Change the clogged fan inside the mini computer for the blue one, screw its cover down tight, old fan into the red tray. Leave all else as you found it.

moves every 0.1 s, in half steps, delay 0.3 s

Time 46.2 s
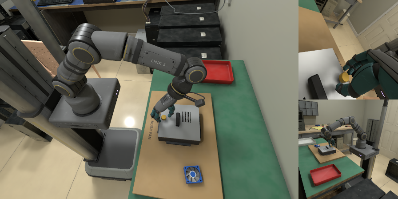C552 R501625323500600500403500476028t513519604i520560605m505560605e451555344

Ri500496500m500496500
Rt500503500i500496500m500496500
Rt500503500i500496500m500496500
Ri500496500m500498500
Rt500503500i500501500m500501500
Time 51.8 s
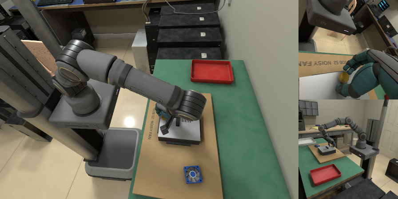C552 R501625323500600499455501589031t512517604i520561605m506561605e446557329

R500498498501640498500
R500498498500640500500
R500498498500638500500
R500498498500638500500
R500500498500628498500
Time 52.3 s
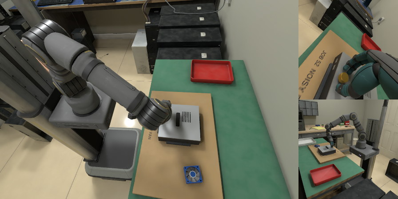C552 R501625324499600500548500588031t512517604i520561605m506561605e431544335

R498500499500610498500
R498500499498594499500
R500498498498582500500
R502498500498572500500
R504496501500564498500
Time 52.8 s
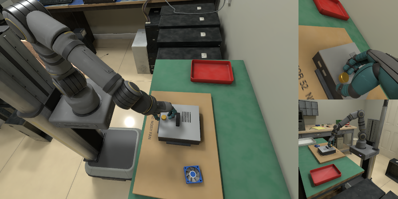C552 R501625323499600500599501514031t512517604i520561605m506561605e418537350

R504498501500560498500
R504498501501558498500
R502498500500562498500
R501500498500572500500
R501498498498586499500
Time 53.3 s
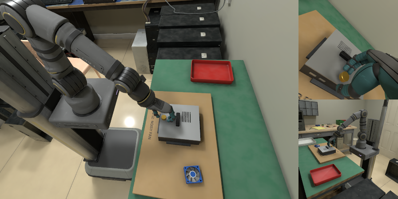C552 R501625323499600500593501463031t512517604i520561605m506561605e414536355

R503496495498600499500
R503496495498616499500
R503496495498628499500
R502500500498636499500
R502500500498638500500
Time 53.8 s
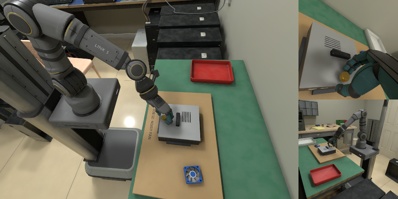C552 R501625324499600501562502422031t512517604i520561605m506561605e417536355

R500502500498638500500
R500502500499638502500
R498502500500638502500
R498502500500638502500
R498500500500638502500
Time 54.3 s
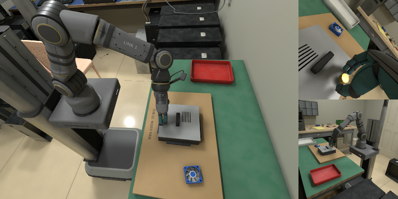C552 R501625323501600500475500403031t512517604i520561605m506561605e435542350

R500500500500620502500t500504500i500496500m500495500
R502500500500588502500e534538473
R500500500500550500500i500496500
R500500500500524500500t500503501i500496500m500495500
Ri500496500m500495500
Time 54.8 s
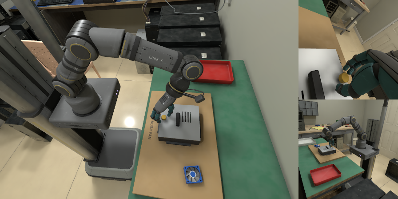C552 R501625323500600500406500465030t512518604i520561605m506561605e451554345

Rt500503500i500496500
Rt500505500i500496500m500495500
Rt500505500i500496500m499500500
Rt500504500i501500500m500501500
R501500498500494500500t501505498i500498499m500496498
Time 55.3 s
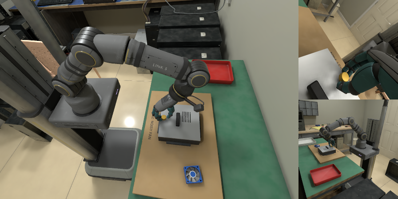C552 R501625323500600500401500487019t513522605i520554605m506554605e453557342

R500500498500460500500t501514495i499493497m500491496
R500500498500418500500t502517494i498490497m499489496
R500498500500384500500t502517494
R500498500500370500500
R500498500500364500500t501518493m500491496
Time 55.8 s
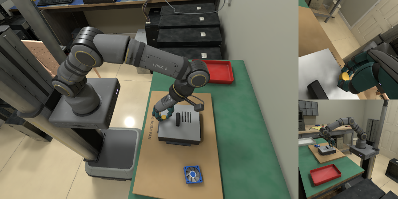C552 R501625323500600500402500483014t513526604i520552605m506553605e453556343

R500498498500362500500t501520492i498491496m500490495
R500498498500362500500t501523491i498489496m500489495
R501498498500362500500t501524490m500488495
R501498498500364500500
R500498500500364500500
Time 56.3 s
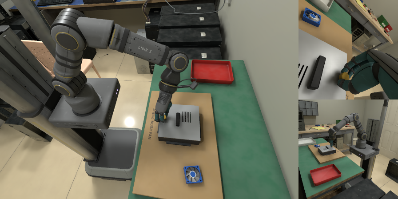C552 R501625323500600500450500413012t514527604i520551605m505551605e441545349

R500498500500368500500
R500500500500374500500
R500500500500390500500
R500498500501412498500
R502498500501430498500
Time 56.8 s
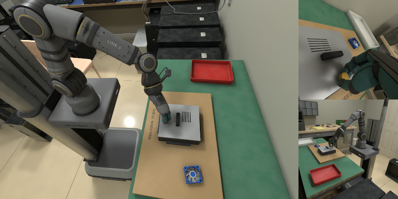C552 R501625323499600500543501410011t514526604i520551605m506551605e421537354

R502498500501442498500t500523491
R501500498500446500500
R501500498500444500500
R501500498500438500500
R501500498500434500500
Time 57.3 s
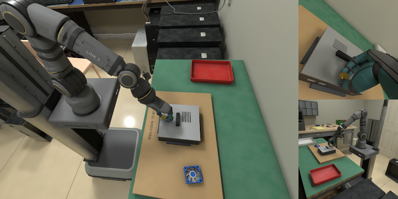C552 R501625324499600500588501453011t514527604i520552605m506551605e414536355

R502498500502432500500
R502498500502418500500t499523490
R504498499502396500500
R504498499502376500500e556524434
R502498500501366498500
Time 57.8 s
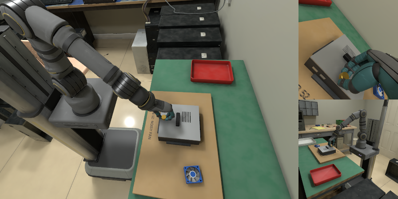C552 R501625323499600500600501493011t514527604i520552605m506551605e416536353

R502498500501362498500
R502498500502360500500
R502500500500360500500
R501500498500362502500
R501500498500362502500
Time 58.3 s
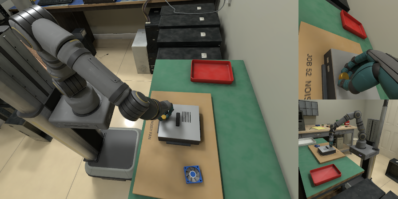C552 R501625323500600500573500568011t513527604i520551605m506551605e426541341

R501500498500362502500
R500500498500362500500
R500498498498362500500t499522490
R501498498498384500500t499511496i499495498m499494497
R501498498499418502500t501500500i500501500m500499500
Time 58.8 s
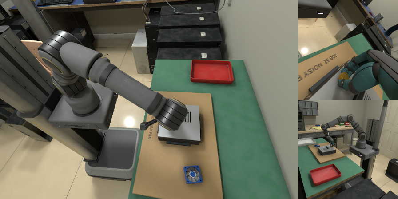C552 R501625324500600500485500599011t513527604i520551605m506551605e442553330

R501498498499454502500t501499500m500501500
Rt500498500i500502500m501502500
R500500498t500498500i500502500m500502500
Rt500497500i500503500m500503500
Rt500492500i500508500m500509499
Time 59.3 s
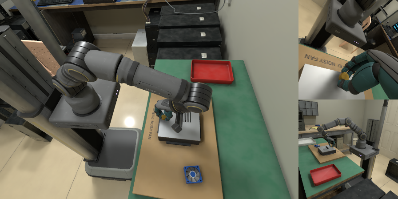C552 R501625324500600501423499563015t514525604i520553605m506552606e451560331

Rt499493500i500507500m500509499
Rm500506499
Rm499501500
R500500500500510500500
R500500500500548500500
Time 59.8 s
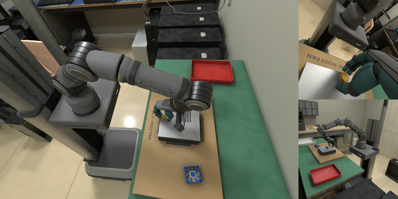C552 R501625323500600500421500561028t513519604i520560605m506561605e451560331

R500500500500588498500
R500498498500620500500
R500498498500632500500
R500498500500638500500
R500498500500640500500
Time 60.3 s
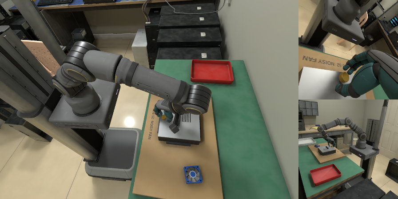C552 R501625323500600500434500576032t513517604i520561605m505562605e449559330

R500498500500640498500
R500498498501640498500
R500498498501638498500
R500498498502638500500
R500500498500638500500
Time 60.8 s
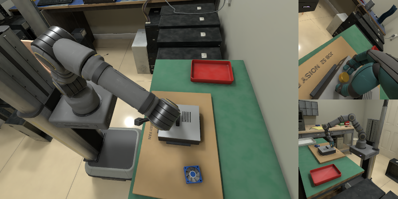C552 R501625324499600499523501597032t513517604i520561605m505562605e435547332

R500500498500634500500
R500498498500618498500
R500498498498600499500
R500500498498588500500
R500500500500576500500
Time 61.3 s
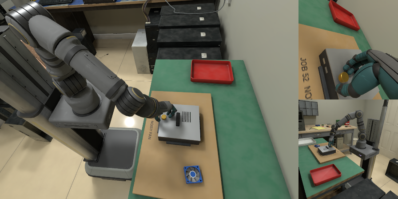C552 R501625323499600500593501536032t513517604i520561605m505562605e421538346

R502498501500568498500
R502498501500562498500
R504498501500558498500
R504498499500560498500
R501498498500570500500
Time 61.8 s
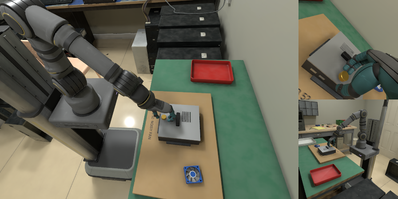C552 R500625323499600500597501474032t513517604i520561605m505562605e415536354

R501498498500582500500
R503496497498596499500
R503496495498612499500
R503498497496626499500
R503498497498634499500
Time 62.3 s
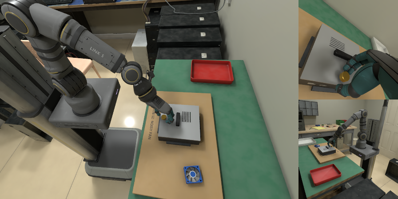C552 R500625324498600501575502434032t513517604i520561605m505562605e415536355

R502500500498638500500
R500500500498638500500
R498502500499638502500
R498502500499638502500
R500502500500638502500
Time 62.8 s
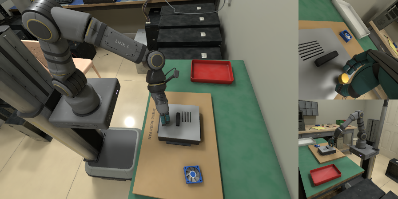C552 R501625323500600501500501400032t513517604i520561605m505562605e429540351

R500500500500638500500
R500500500500628500500t500503500i500497500m500497500e558556467
R500500500500598502500t500505500i500496500m500495500
R500500498500562502500i500496500
Rt500504500i500496500m500495500
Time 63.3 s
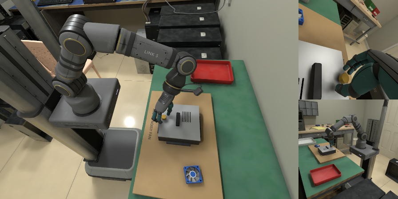C552 R501625323500600500417500444032t513517604i520561605m505562605e448551346

R500500500500512500500t500504500i500496500m500495500
Ri500496500m500495500
Rt500503500i500496500m500495500
Rt500503500i500495500m501500500
Rt500504500i500495500
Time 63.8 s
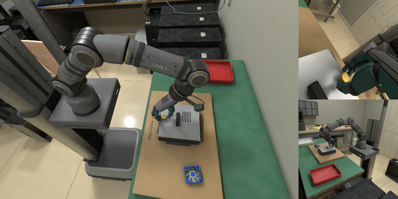C552 R501625323500600500401500487020t513522604i520556605m505555605e453557342

R500500498500472500500t500499500i500499500m500499499
R500500498500428500500t501508498i499497499m499493498
R500500500500388500500t501514495i499494497m499490496
R500498500500366500500t501515495m500492497
R500498500500360500500i499494498
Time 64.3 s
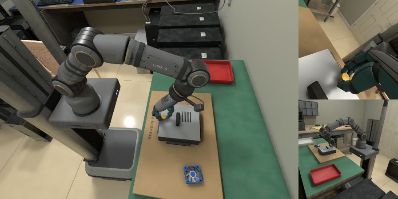C552 R501625323500600500401500485015t513525605i520552606m506554605e453556342

R500498500500358500500t500516495i499494498m500492497
R500498498500358500500t500517494i499493498
R500498498500358500500t500519493m499491496
R500498498500358500500
R500498498500358500500m499492497
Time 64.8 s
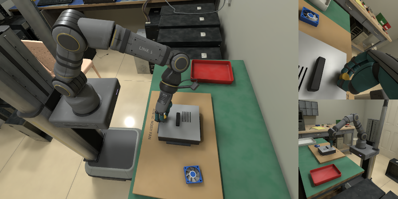C552 R501625323500600500448500415012t514526604i520550605m506551605e441546349

R498498499500368500500
R498498499500382500500
R498500499500396500500
R499498496500410500500t499517494i498492497
R499498496500426498500
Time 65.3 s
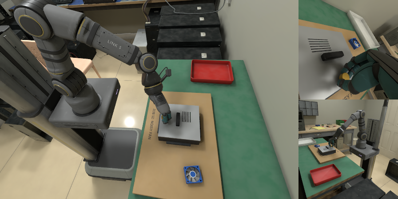C552 R501625324499600501543501410011t514526604i520550605m504551605e421537354

R501498496501436498500
R500498494501442498500t498515495i498491497m501490496
R500500494502444500500
R500500494502440500500
R501500496502430500500
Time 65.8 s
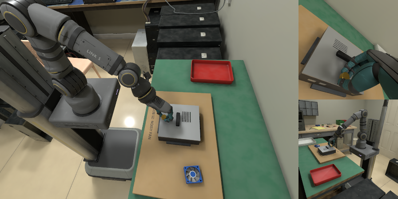C552 R501625324499600499589501453011t515528604i520551605m504552605e414536355

R503498497502420500500
R503498497504414499500t497516494
R503498497504418499500
R503498497504422499500
R503498497504426499500
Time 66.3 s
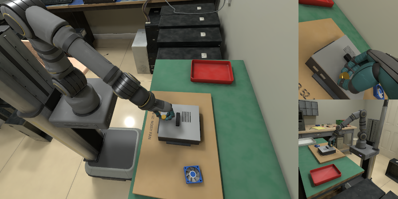C552 R501625324499600499600501497012t515527604i520551605m506552605e416536352

R503498497504428499500e536518454
R503498497502428500500
R503498497502430500500
R503498497502430500500
R503498497502430501500
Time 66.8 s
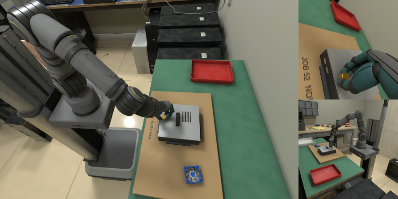C552 R501625324499600499586501551012t514527604i520551605m506551605e423539345

R503498497502428501500
R503498497502428501500
R503500497502428501500
R503498497502430501500
R504500499502430501500
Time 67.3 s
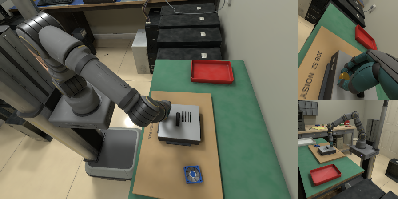C552 R501625324500600499551501586012t514527604i520551605m506552605e430543337

R504500499502430501500
R504500499502428500500
R502500500500428500500
R502500500500428502500
R502500500500430502500
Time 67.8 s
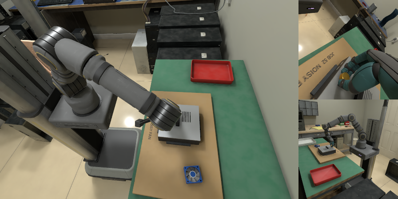C552 R501625323500600500504500600012t513527604i520551605m506552606e439550331

R504500499500430502500
R502498500500430502500
R502498501500430502500
R502500501500436502500
R502500501500450502500
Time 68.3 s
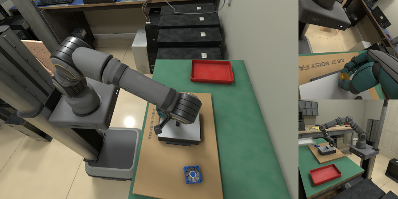C552 R501625323500600499455501589012t512527604i520550605m506552606e446556330

R502500501500466502500
hold
hold
R502500500502498500500
hold
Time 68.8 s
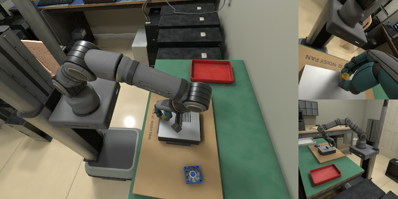C552 R501625323500600499423500564012t512527604i520550605m506552606e451560331

hold
hold
Rt500513496i499494498m499491496
Rt500505499i500498500m500496499
Rt500499500i500501500m500501500
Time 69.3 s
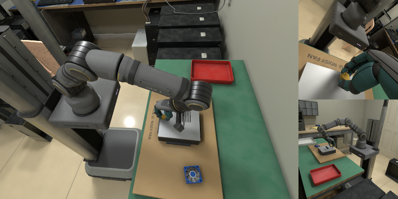C552 R501625323500600500420500560012t512527604i520550605m506552606e451560331

Rt500499500i500501500
Rt500498500i500502500m500502500
Rt500498500i500502500m500502500
Rt500495500i499505500m500506500
R500498500t500493500i499509499m500508499
Ri500507500m500506499
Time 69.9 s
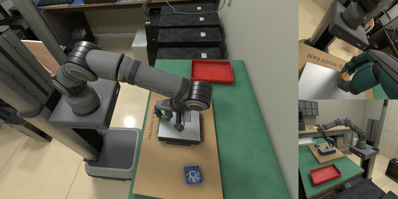C552 R501625323500600500420500561016t512525604i520553605m506554606e451560331

hold
hold
R500500500
R500498500t501498500i500502500m499501500
R502478500500502500500t501492500i500507500m499507500
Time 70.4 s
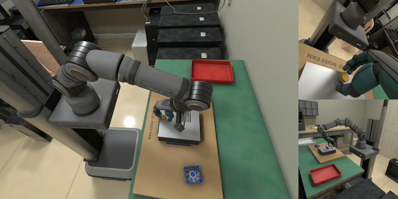C552 R501625323500600500421500561031t512518604i520561605m506562605e451560331

R508456498500508500500t501487500i500513500m500512500
R520454497500540500500t500487500i500512500m500512500
R534468496500578500500
R546486493500608500500
R553496491500622500500
R555500490500624500500
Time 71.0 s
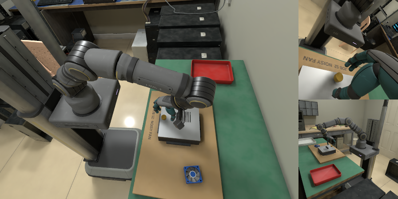C552 R503619323500600500428500569055t513506604i520574606m505573605e451560331

R556502492500618500500
R540500494502588500500
R524500496
hold
hold
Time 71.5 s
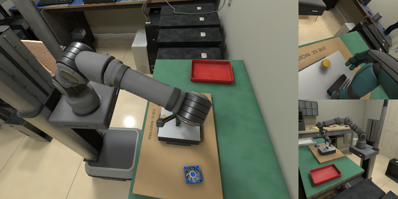C552 R513619322499600499501501600060t513503604i520575605m505575605e448559328

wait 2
Ri500501500
Rt500497500i498504500m499490497
Rt500493500i496509500m499474487
Rt500489500i494511499m500464468
Rt500489499i494509498m500472463
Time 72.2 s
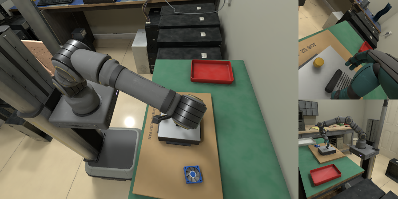C552 R515619321500600500515500599060t513503604i520576605m505575605e446557328

Rm501486473
hold
Rm500499494
Ri500501500
hold
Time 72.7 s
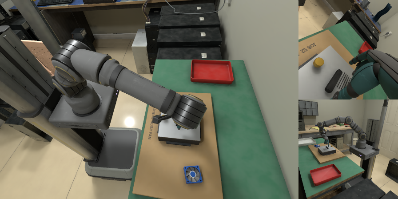C552 R515619321500600500515500599060t512490603i513588604m505537567e446557328

hold
R500514500t500505501i500493502
R500530500i500495501
R498540500t500505501i500496501
R500536500t500508500i500494500
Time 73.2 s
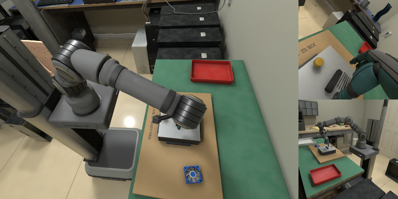C552 R515619321500600500515500599061t512490603i513589604m505537562e446557328

R500526500t500512500i500489500
Rt500512500i500487500
R500508500t500512500i500488500
Rt500502500i500498500
Rt500507500i500493500m500500499
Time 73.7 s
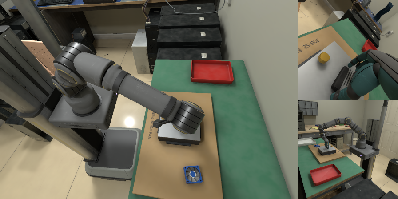C552 R515625321500600500515500599041t513502604i513576605m505537562e446558328

Rt501515499i501486499m501500497
Rt502522498i502479498
Rm500500497
Rt502522497i502478497m500500497
hold
Rm500500497
